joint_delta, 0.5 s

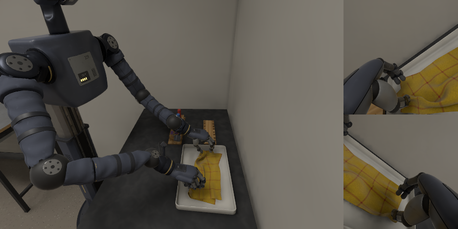R joints 43 30 -79 81 -6 -41 78, 606 -107 58, 29 5 -96, 94 18 30, 30, tips 15 24 124, 23 70 125, 6 69 125, -10 40 66, -21 39 60. L joints 23 12 -43 77 -23 -55 65, 617 115 57, 29 5 -96, -94 -18 -29, 31, tips 15 -24 124, 24 -70 125, 6 -70 125, -10 -40 65, -22 -39 60. Torso joints 823. Camera 714 -588 685, -31 81 -50, 95 32 -7

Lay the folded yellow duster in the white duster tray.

R520495501495529499480499t500500500i500501500m500500500r500500500l500500500 L498508505531514480483499t500500500i500499500m500500500r500500500l500500500
